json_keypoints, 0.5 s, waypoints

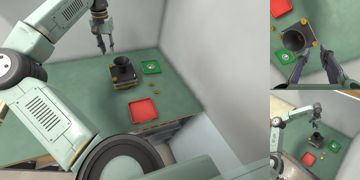R 749 -17 209, 0 0 -100, 40 92 0, 33. Base. Head -15 52. Camera 229 -20 520, 60 -16 -79, -26 -96 0
{"arm": {"points": [749.0, -17.1, 329.1, 738.4, -41.4, 209.1, 759.8, 7.2, 209.1]}, "base": [0.0, 0.0, 0.000], "head": [-0.266, 0.906]}

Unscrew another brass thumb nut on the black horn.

{"arm": {"points": [750.0, -16.2, 240.7, 738.9, -42.7, 121.2, 758.3, 6.8, 120.3]}, "base": [-0.1, 0.0, 0.000]}
